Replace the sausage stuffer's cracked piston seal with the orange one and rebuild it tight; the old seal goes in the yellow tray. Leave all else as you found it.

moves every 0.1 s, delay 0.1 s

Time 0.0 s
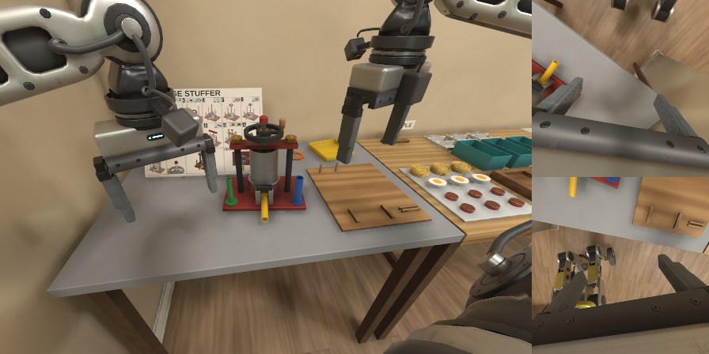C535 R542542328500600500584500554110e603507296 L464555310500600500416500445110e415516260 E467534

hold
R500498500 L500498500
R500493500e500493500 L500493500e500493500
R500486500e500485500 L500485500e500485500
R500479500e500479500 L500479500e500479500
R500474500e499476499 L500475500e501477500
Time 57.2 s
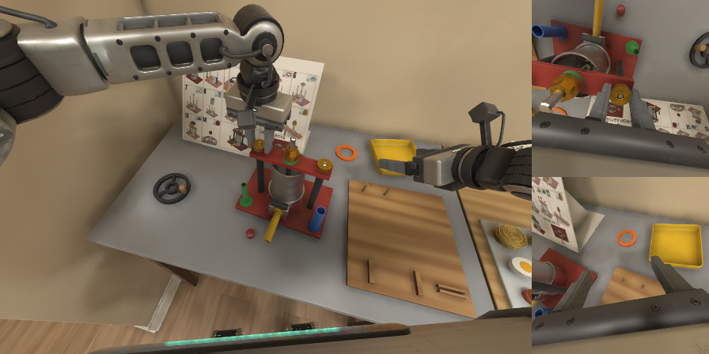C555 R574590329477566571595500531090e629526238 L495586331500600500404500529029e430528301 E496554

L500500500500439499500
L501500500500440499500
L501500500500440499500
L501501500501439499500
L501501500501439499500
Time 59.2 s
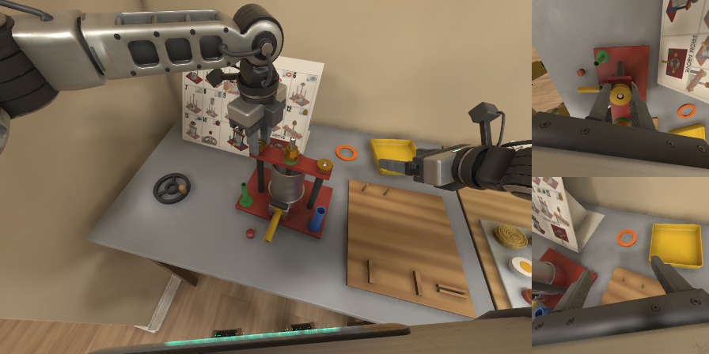C555 R574590329477566571595500531090e629526238 L495586330500600500551500586029e430526301 E496554

L500501501500477500500
hold
hold
L500497500
L500491500
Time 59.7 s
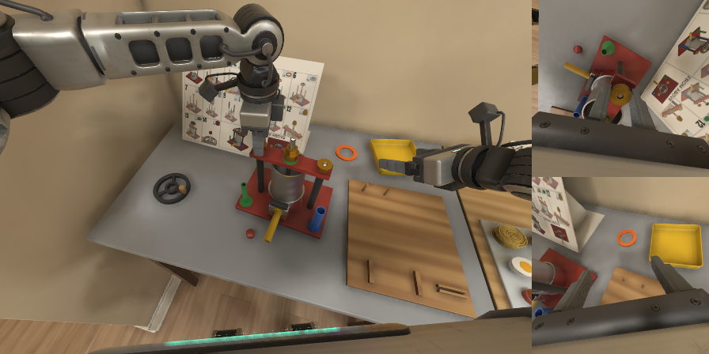C555 R574590329477566571595500531090e629526238 L495586331500600500511500599029e430526301 E496554

L500482500
L499476500
L495474500500501500500
L491478499500502500500
L484495499500502500500
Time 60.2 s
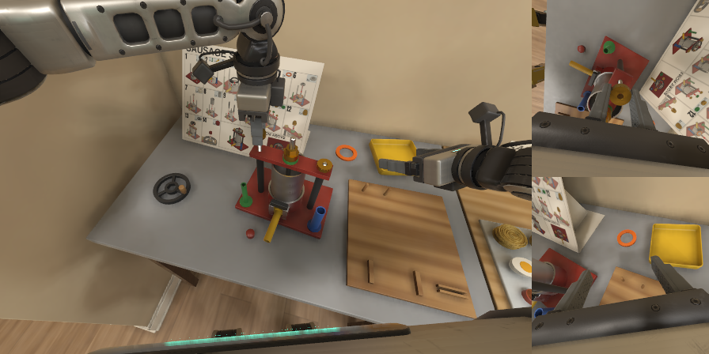C555 R574590329476566571595500531090e629526238 L494575330500600500512500599029e428520300 E496554

L478515499500503500500
L472535499500505500500
L468547498500506500500e472519492
L466553498500507500500
L465553498500507500500
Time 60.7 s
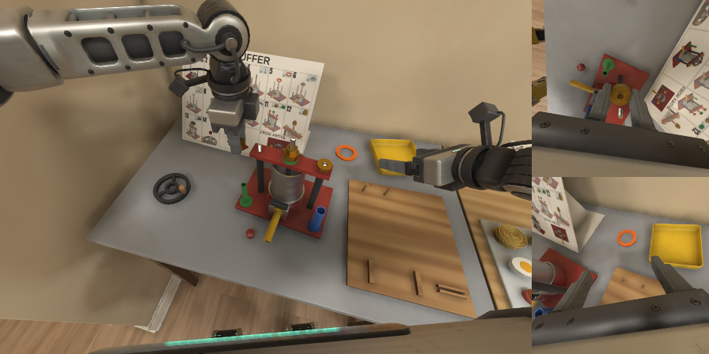C555 R574591329476566571595500531090e629526238 L480590329500600500520500598029e415528297 E496554

L468555498500507500500
L472556498500507500500
L479556499500506500500
L486554499500504500500
L493544499500503501500
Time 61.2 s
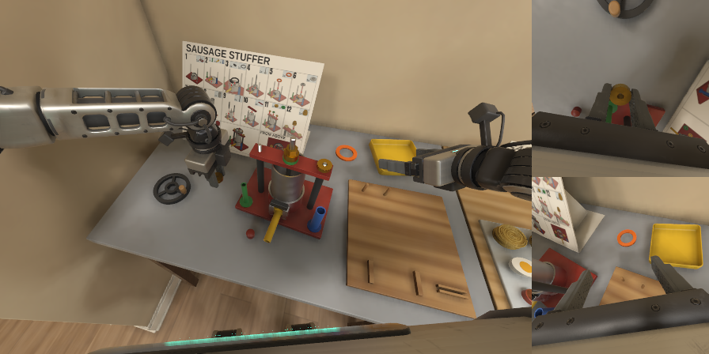C555 R574591329476566571595500531090e629526238 L467617328501600500531500595029e408540292 E496554

L498531500
L500519500501500500500
L500511500
L500505500
hold
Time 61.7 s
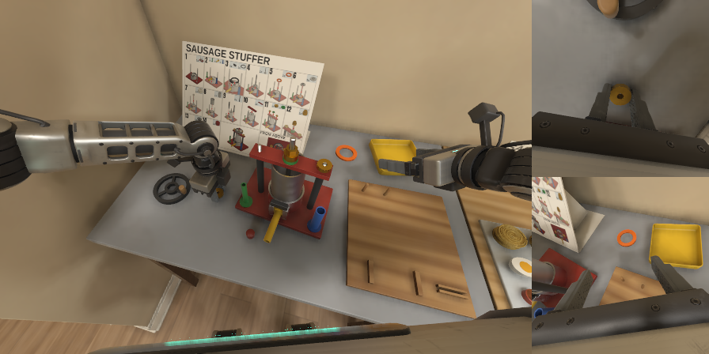C555 R574591329477566571595500531090e629526238 L465633328500600500534500594029e410548291 E496554

hold
L501500500500500500519
hold
hold
hold
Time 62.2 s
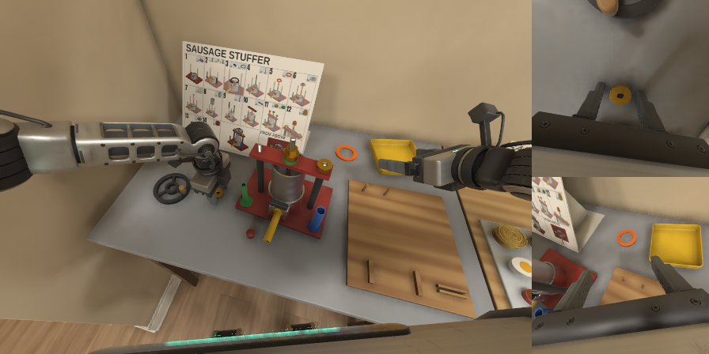C555 R574591329476566571595500531090e629526238 L465633328500600500534500594048e410548291 E496554

L500496500
L500490500
L500479500500507500500
L501468499500519500500e493478502
L504462498500530500500
L507463495499536500500
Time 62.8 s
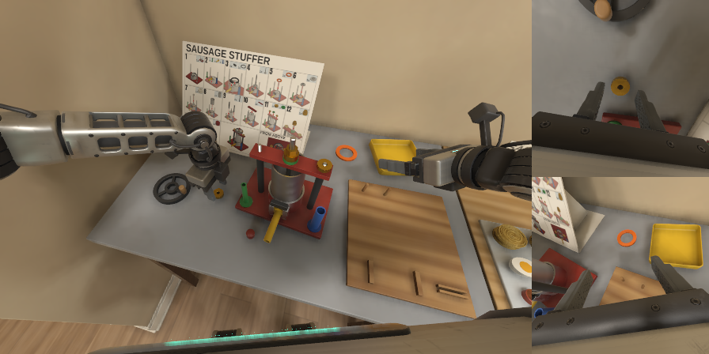C555 R574591329476566571595500531090e629526238 L465624328500600501545499589048e408543292 E496554

L510467492499540500500
L512471491500541500500
L514476490500541501500
L515479490500541501500
L516481490500542500500
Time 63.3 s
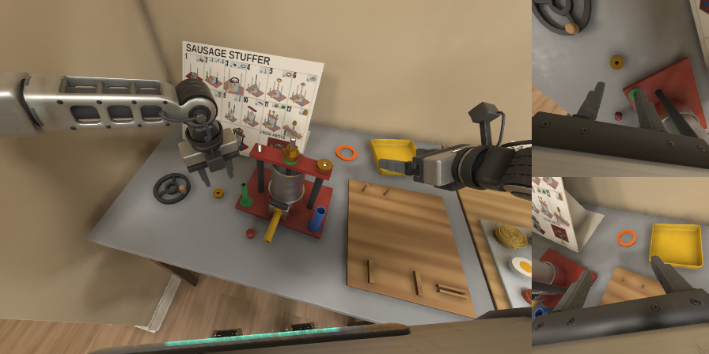C555 R574590329477566571595500531090e629526238 L471606324500600500596500529048e409532294 E496554

L516483489499542500500
L516485488499541500500
L517488488500541500500e509491505
L518489488500541500500e511490505
L517490488500541500500
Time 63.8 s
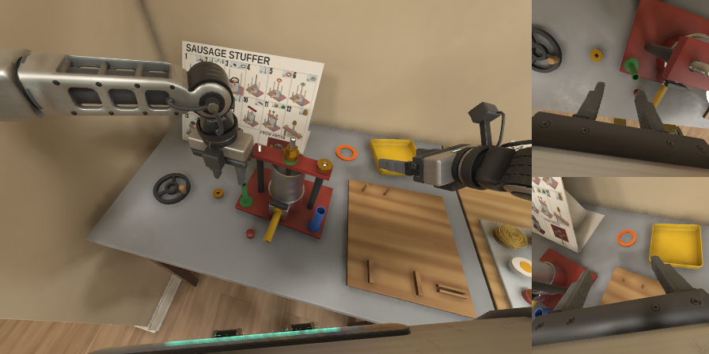C555 R574590329477566571595500531090e629526238 L480598317500600500589500454048e414527296 E496554

L517490488500541500500
L517491488500541500500
L518491489500541500500
L518491490500541500500
L517491491500541500500
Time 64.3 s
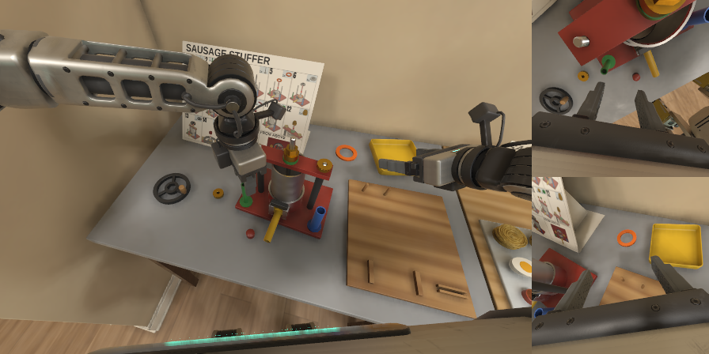C555 R574591329477566571595500531090e629526238 L490593311500600500532500405048e420525299 E496554

L517491491500541501500
L518490492500541501500
L519489494499541500500
L519489495499541500500
L518489496500542500500
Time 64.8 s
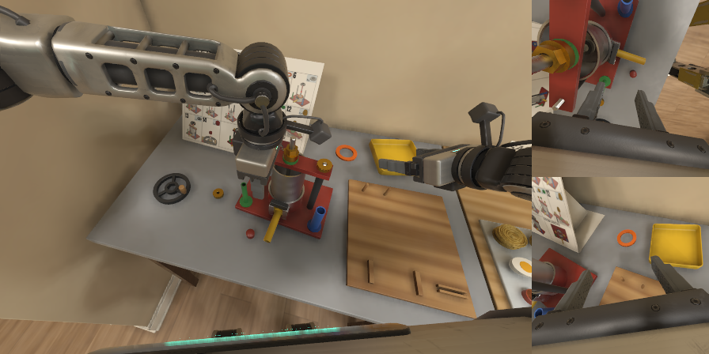C555 R574591329477566571595500531090e629526238 L498588308500600500465500406048e427524300 E496554

L519489497500542500500
L520488499500541500500
L520487501500541500500
L520487503500541500500
L519487506500541500500
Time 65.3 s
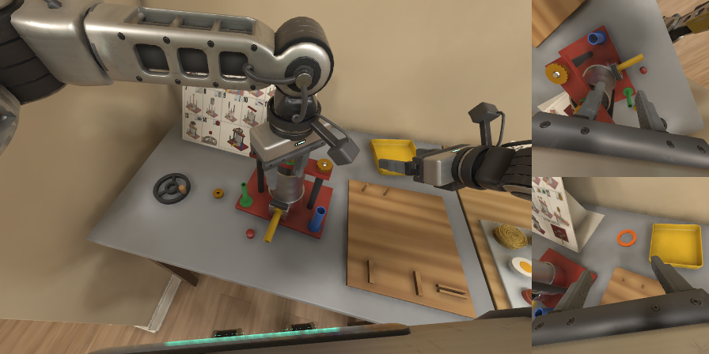C555 R574591329477566571595500531090e629526238 L510581307500600500407500464048e439521302 E496554

L519486508500542500500
L520486510500542500500
L521486512500541500500
L523489514500540500500
L524494515500539500500
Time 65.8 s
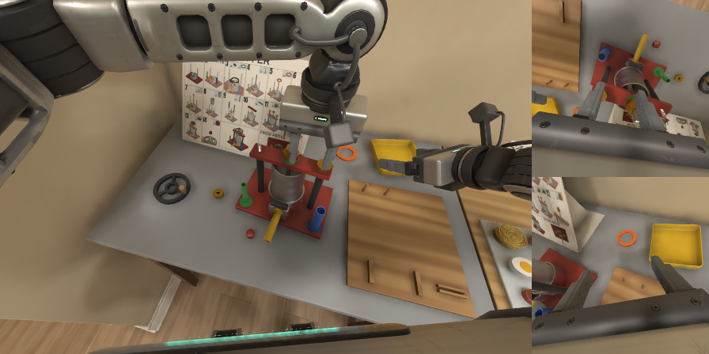C555 R574591329477566571595500531090e629526238 L519574311500600500405500532048e448520302 E496554

L521503513501536500500
L515515509501531500500
L508520505500521500500
L503519503500510500500
L500513501
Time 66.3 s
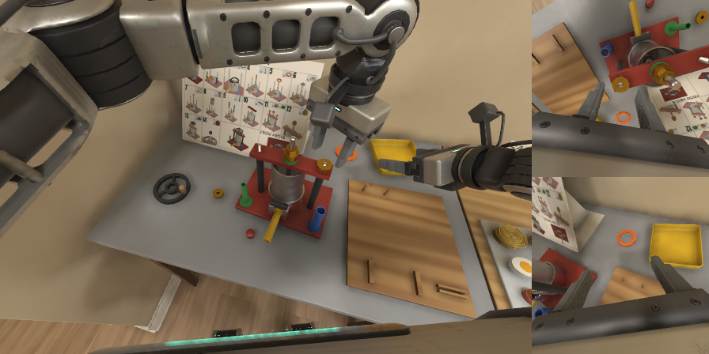C555 R574591329477566571595500531090e629526238 L529578317500600500440500580048e459524301 E496554

L500506500500501500500
hold
hold
hold
L500505500
L500511500
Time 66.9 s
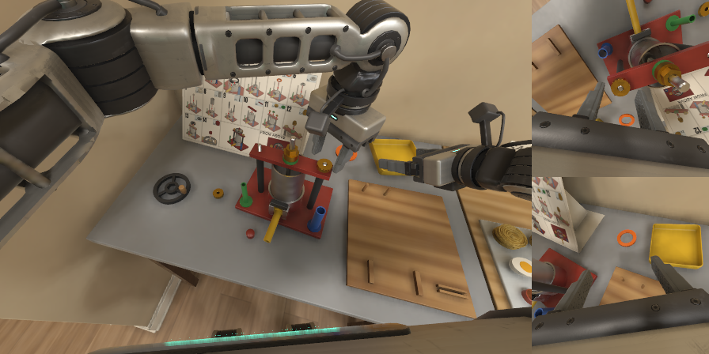C555 R574591329476566571595500531090e629526238 L529581317500600500441500581048e459525301 E496554

L500513500
L500510500501500500500
L500506500
L500502500500500500460
L499500500500500500460
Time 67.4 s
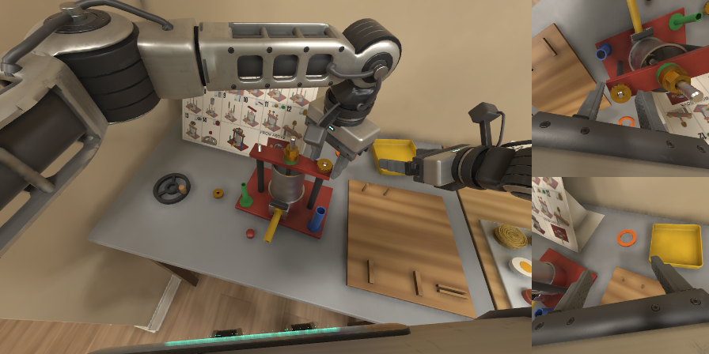C555 R574591329477566571595500531090e629526238 L529586317500600501442499581048e459527301 E496554

L500500500500500500464
hold
L500500500500496500500
L500500500500475500500
L500500500500452499500
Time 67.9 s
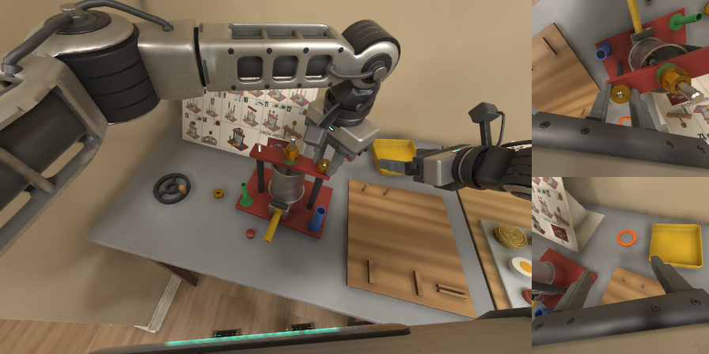C555 R574591329477566571595500531090e629526238 L529586318500600500440500580029e459527301 E496554

L500500500500441499500
L500500500500440499500
L500500500500440499500
L500500500500439499500
L500500500500439499500
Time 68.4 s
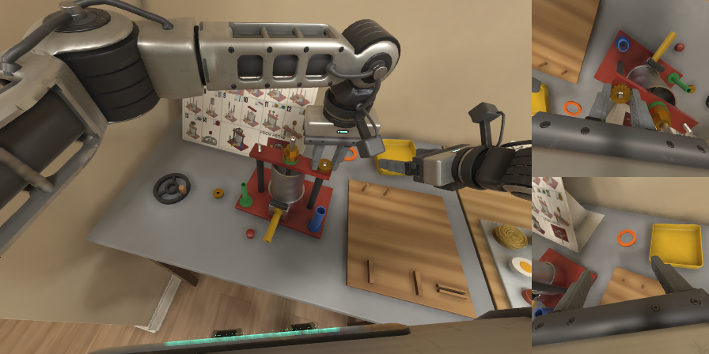C555 R574591329477566571595500531090e629526238 L529586318500600500400500493029e459527301 E496554

L501500500501440499500
L501500500501440499500
L501500500501439499500
L501500500501439499500
L501500500501440499500
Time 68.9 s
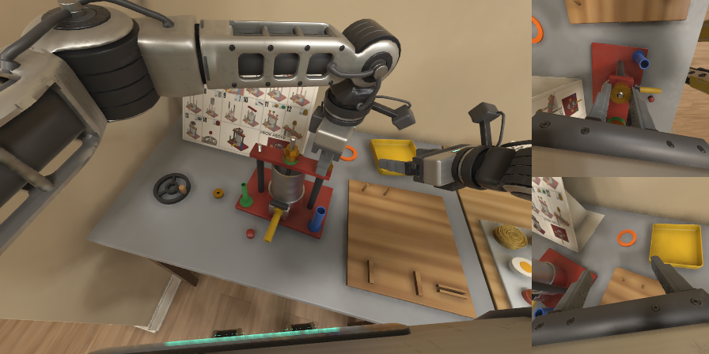C555 R574590329477566571595500531090e629526238 L529586317499600499463499407029e459526301 E496554

L501500500501440499500e500493500
L501500501501439499500
L501500501502439499500
L501500501501440500500
L501500501501440500500
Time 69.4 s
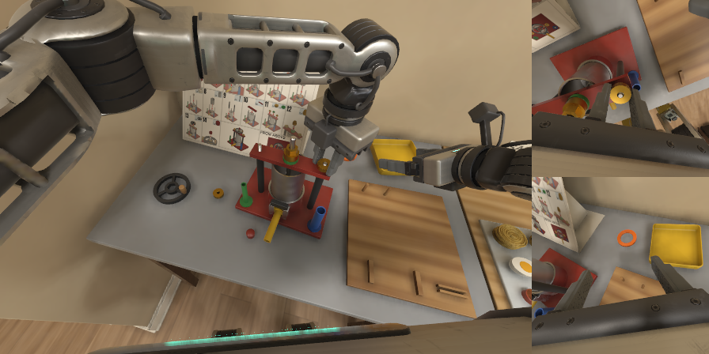C555 R574590329477566571595500531090e629526238 L529586317500600500568500426029e459524301 E496554

L501500501501439500500
L501500501501439500500
L500500501501439500500
L500500501501439500500
L500501501500440499500
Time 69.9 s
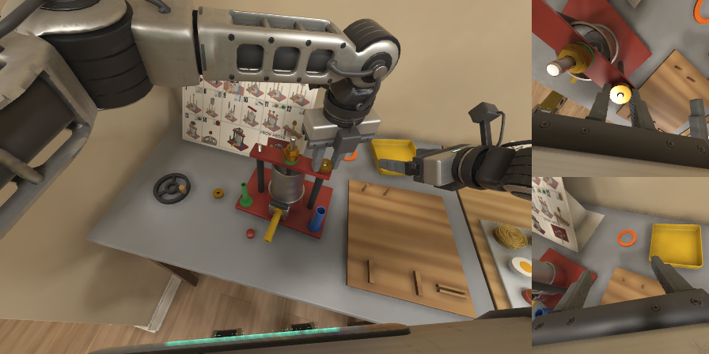C555 R574590329477566571595500531090e629526238 L529586317500600500596500528029e459522301 E496554

L500501501500440499500
L500501501501443499500
L500501501501464500500
L500501501500487500500
hold
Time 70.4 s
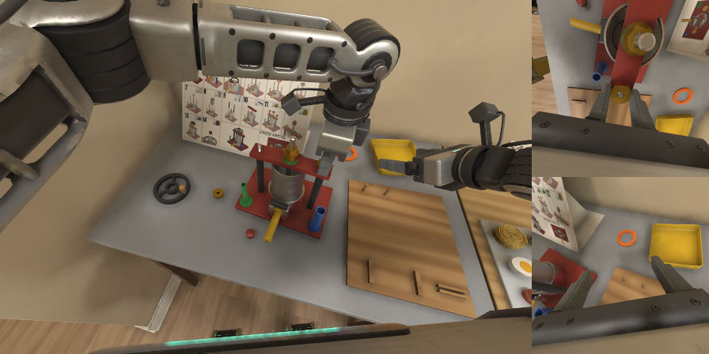C555 R574590329477566571595500531090e629526238 L529586317500600500531500595029e460521301 E496554

hold
L500501501500500500515
hold
hold
hold
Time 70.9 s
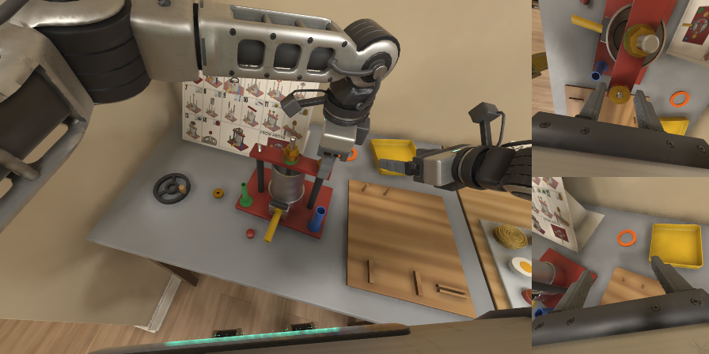C555 R574590329476566571595500531090e629526238 L529586318500600500529500596044e460521300 E496554

L500499499500514500500
L500500499500537500500
L500500500500554500500
L500500500500560500500
L500500500500560500500
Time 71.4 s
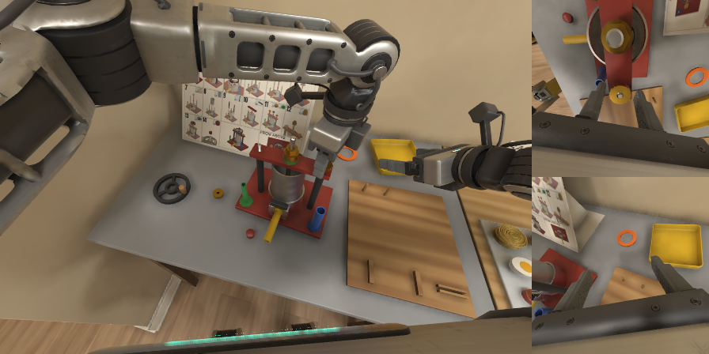C555 R574590329476566571595500531090e629526238 L529586317500600500569500573044e459521301 E496554

L500500500500560501500
L500500500501561501500
L500500500500561500500
L499500500500560500500
L500500501500560500500
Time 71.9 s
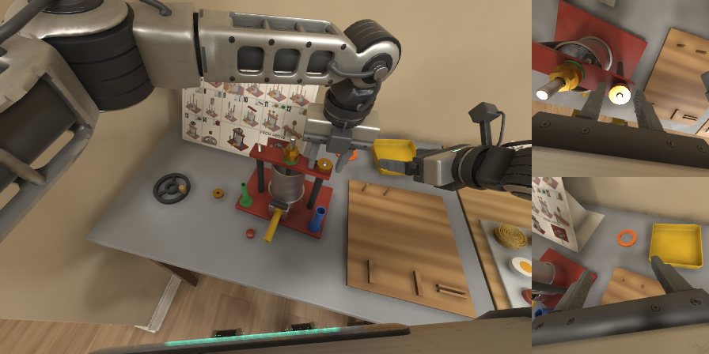C555 R574590329476566571595500531090e629526238 L529586317500600500595500470044e459523301 E496554

L500500500500561500500
L500500500500561501500
L500500500500560501500
L500500500500560500500
L500500500500561500500
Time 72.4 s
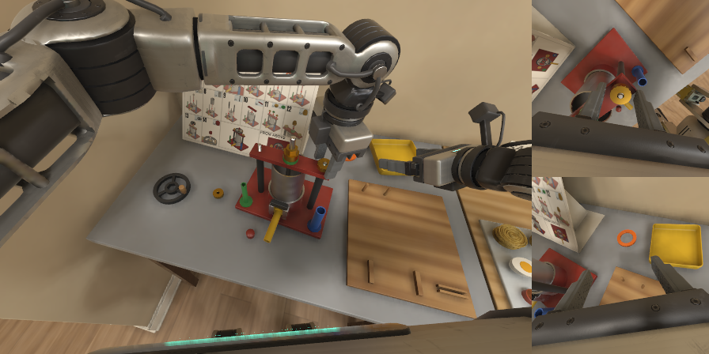C555 R574590329477566571595500531090e629526238 L529586318500600500504500400044e459525301 E496554

L500500500500561500500
L500500500500560501500
L500500500500560501500
L500500500500560500500
L500500500500560500500
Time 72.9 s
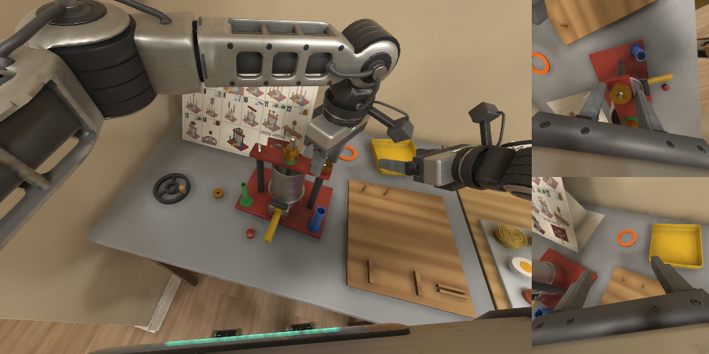C555 R574590329476566571595500531090e629526238 L529586317500600500412500453044e459526301 E496554

L500500500500561501500
L500500500500561501500
L500500500500560501500
L500500500500560500500
L500500500500547500460
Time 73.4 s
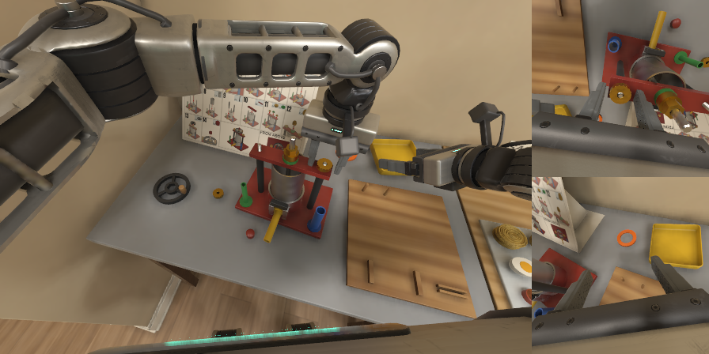C555 R574590329476566571595500531090e629526238 L529586318500600501419500558044e458526301 E496554

L500500500500524500460
L500500500500507501471
hold
L500500500500486500500
L500500500500462500500
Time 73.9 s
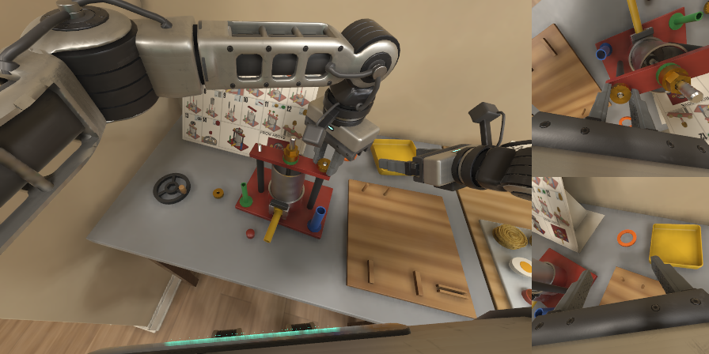C555 R574590329477566571595500531090e629526238 L529586317500600500442500581029e459526301 E496554

L500500500500446500500
L500500500500440500500
L500500500500439499500
L500500500500440499500
L500501500500440499500
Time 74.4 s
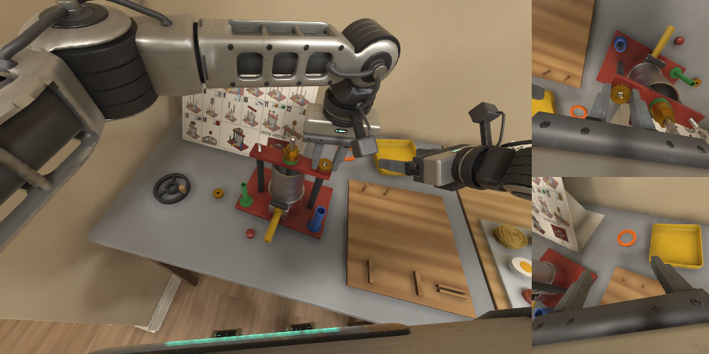C555 R574590329477566571595500531090e629526238 L529586318500600500400500503029e459526301 E496554

L500501500500439499500
L501501500501439499500
L501501500501440499500
L501501500501440499500
L501501500501439499500
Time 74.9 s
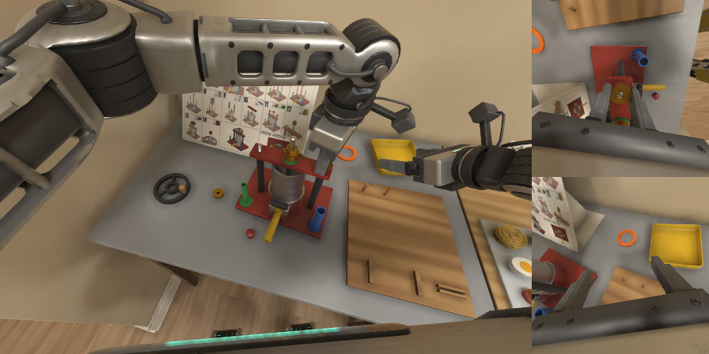C555 R574590329477566571595500531090e629526238 L529586317500600500453500412029e459525301 E496554

L501501500501439499500
L501501500501440499500
L501501501501440499500
L501501501501440499500
L501501501501439500500
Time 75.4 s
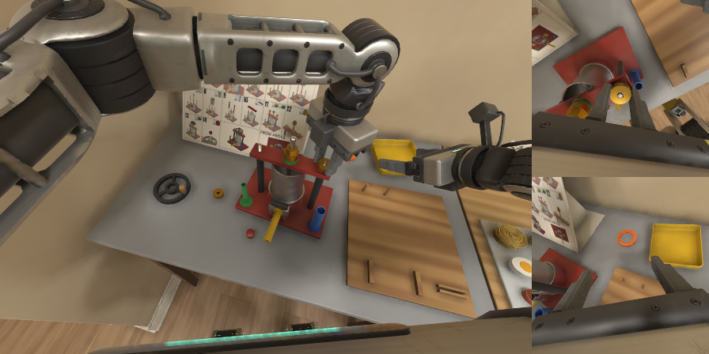C555 R574590329477566571595500531090e629526238 L529586317500600500567500426029e459524301 E496554

L501501501500439500500
L501501501500439500500
L500501501501440499500
L500501501501440499500
L500501501500439499500
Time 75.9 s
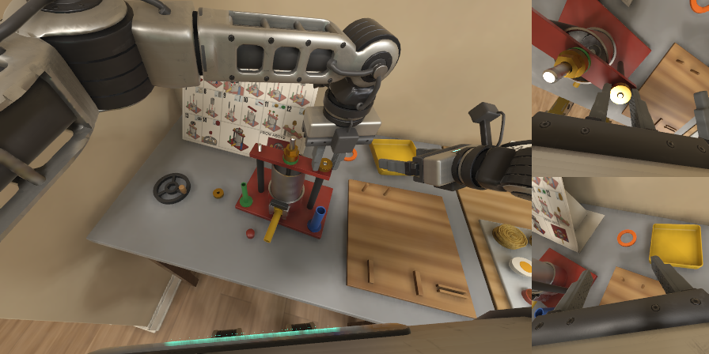C555 R574590329477566571595500531090e629526238 L529586317500600500599500517029e459523301 E496554

L500501501500439499500
L500501501500439499500
L500501501500453500500
L500501501501477500500
hold
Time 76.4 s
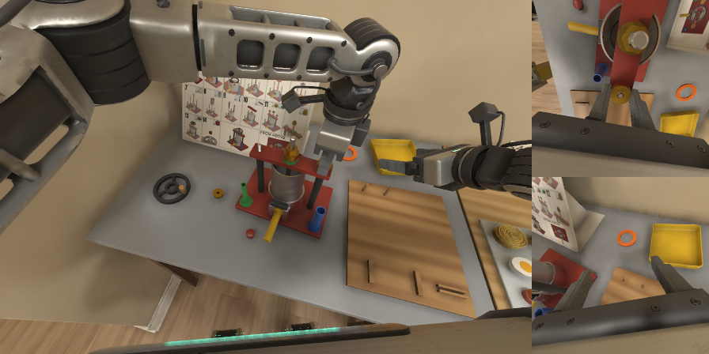C555 R574590329477566571595500531090e629526238 L529585317500600500535500594029e459521301 E496554

L500501501500499500500
hold
hold
L500501501501500500515
hold
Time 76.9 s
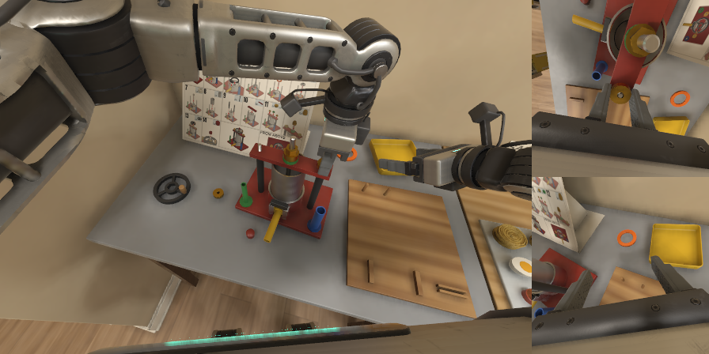C555 R574590329477566571595500531090e629526238 L529585317500600500529500596029e459521301 E496554

L500501500500501500500
hold
L500500500500513500500
L500500500500537500500
L500500500500554500500
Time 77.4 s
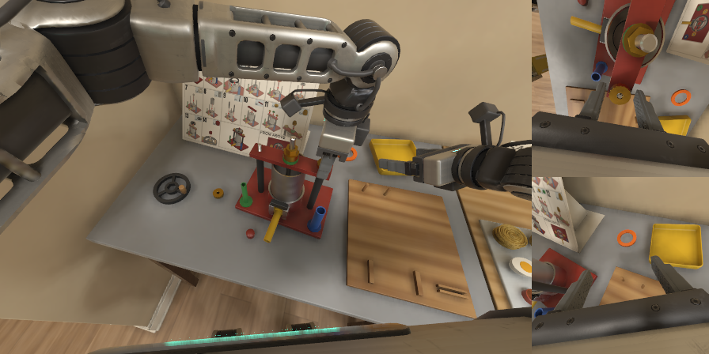C555 R574590329476566571595500531090e629526238 L529586318500600500543500591044e459521301 E496554

L500500500500560500500
L500500500500561501500
L500500500500560501500
L500500500500560500500
L500500500500561500500
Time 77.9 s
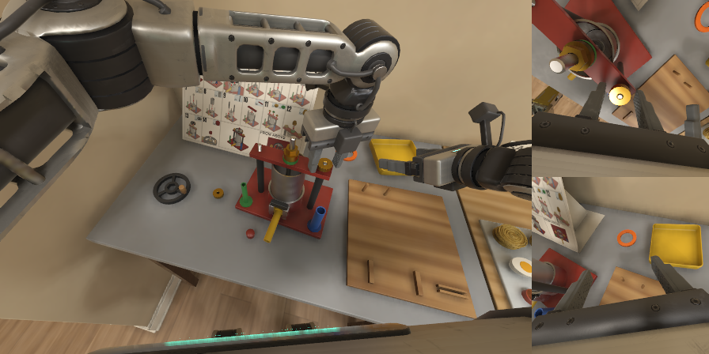C555 R574590329477566571595500531090e629526238 L529586318500600500599500514044e459523301 E496554

L500500500500561500500
L501500499500560501500
L500500500500560501500
L500500500500560500500
L500500500500560500500
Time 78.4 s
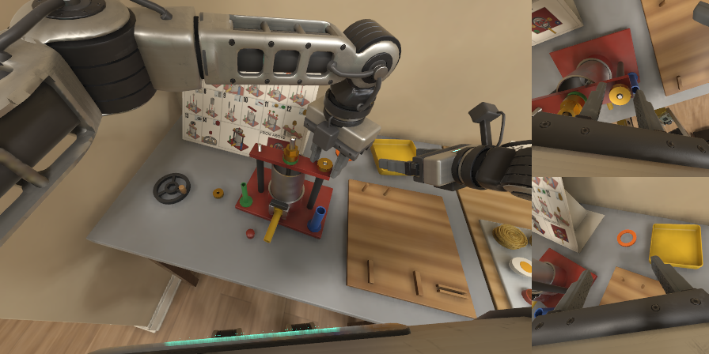C555 R574590329476566571595500531090e629526238 L529586318500600500547500412044e459524301 E496554

L500500500500561500500
L500500500500561501500
L500500500500560501500
L500500500500560500500
L500500500500561500500
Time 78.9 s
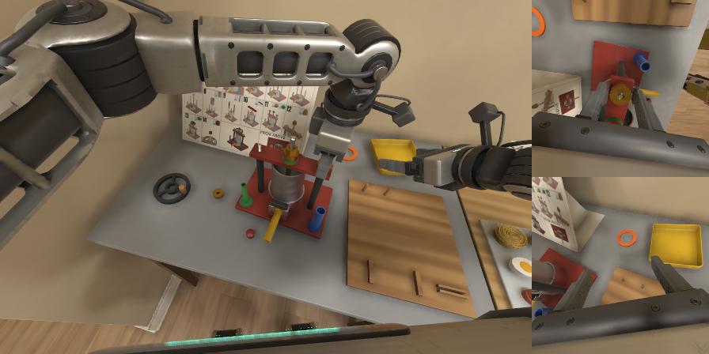C555 R574590329476566571595500531090e629526238 L529586317500600500441500419044e459525301 E496554

L500500500500561500500
L500500500500560501500
L500500500500560501500
L500500500500561501500
L500500500500561500500
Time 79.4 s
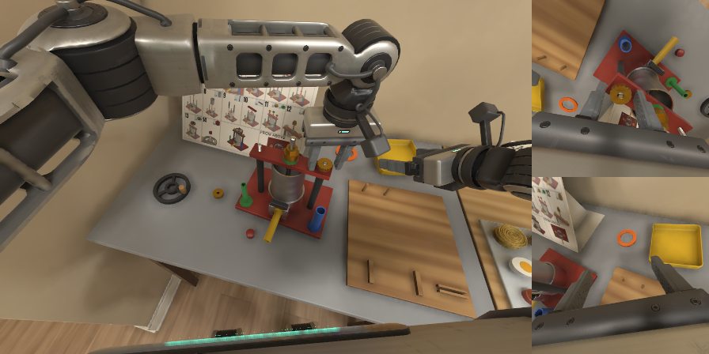C555 R574590329476566571595500531090e629526238 L529586317500600501402500518044e459526301 E496554

L500500500500560500500
L500500500500547501460
L500500500500523501460
L500500500500506500465
hold
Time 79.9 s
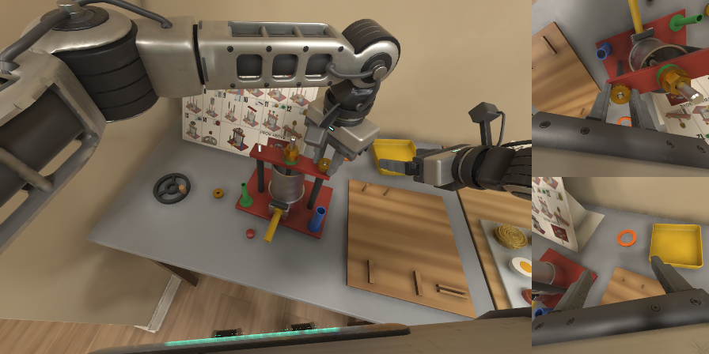C555 R574590329477566571595500531090e629526238 L529586317500600500441500581028e459526301 E496554

L500500500500487500500
L500500500500463500500
L500500500500446500500
L500500500500440499500
L500500500500439499500
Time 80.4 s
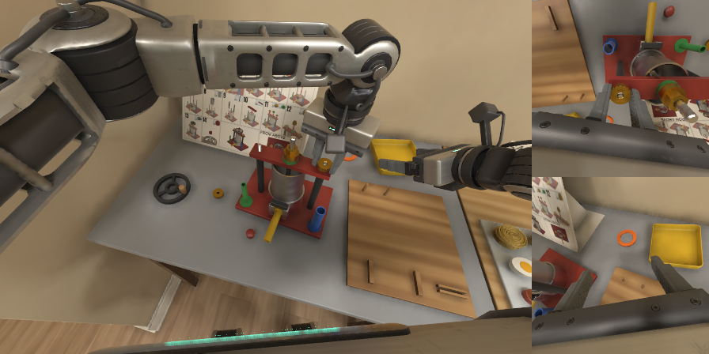C555 R574590329477566571595500531090e629526238 L529586318500600500411500546028e459526301 E496554

L500500500500439499500
L500500500500440499500
L500501500500440499500
L501501500500439499500
L501501500501439499500
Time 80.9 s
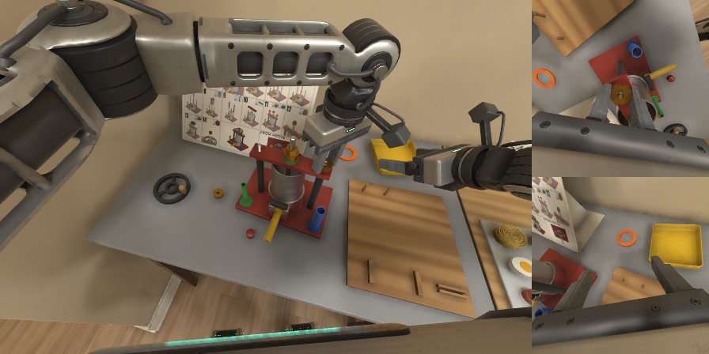C555 R574590329477566571595500531090e629526238 L529586318500600500427500432028e459525301 E496554

L501501500501440499500
L501501500501440499500
L501501500501439499500
L501501500501439499500
L501501501501440499500
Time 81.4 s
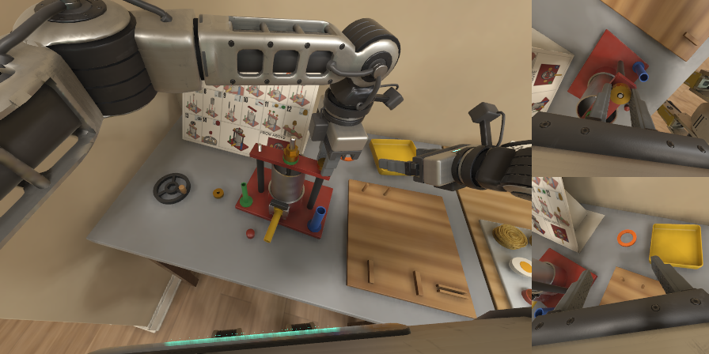C555 R574590329477566571595500531090e629526238 L529586317500600500529500404028e459524301 E496554

L501501501501440499500
L501501501501439500500
L501501501501439500500
L501501501501440499500
L500501501501440499500
